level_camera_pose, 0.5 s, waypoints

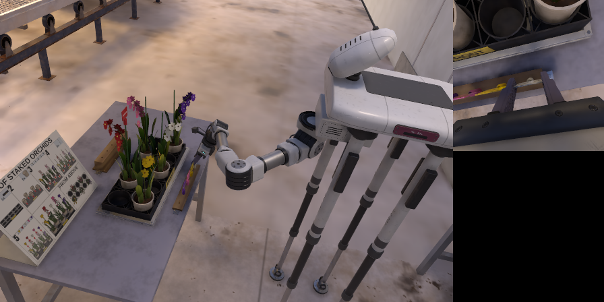R -15 1047 1277, -41 91 8, 19 0 98, 44. Base. Camera 1107, 8 61 79, 99 -13 0
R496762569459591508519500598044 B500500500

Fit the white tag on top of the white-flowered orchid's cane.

R496753569459591509520500598037
